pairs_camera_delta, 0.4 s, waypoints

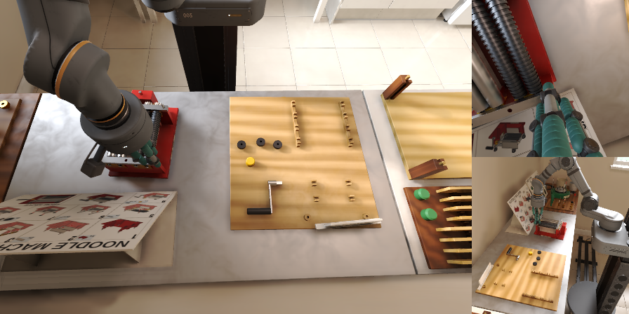R -209 3 548, -2 38 93, 93 -32 16, 24. Base. Camera 632, 2 -38 -93

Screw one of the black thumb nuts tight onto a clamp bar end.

position x=+0 y=+0 z=-1 rotation rx=-0.5 ry=+8.3 rz=+20.6 grip=-6 | base forward=+0 left=+0 turn_left=+0.0
